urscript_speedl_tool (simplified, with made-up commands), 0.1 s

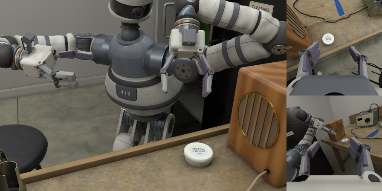R -159 263 676, 96 3 -29, -28 32 -90, 87. L 104 293 613, -5 75 -66, -100 -4 3, 87. Camera 1378, 0 45 89, 100 0 0

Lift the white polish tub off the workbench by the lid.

right: speedl(in_tool([-0.007, 0.078, 0.055, 0.15, 0.39, 0.20]), a=5)
right: rq_move(70)
left: speedl(in_tool([0.011, -0.004, 0.110, 0.42, -0.12, -0.48]), a=5)
left: rq_move(70)
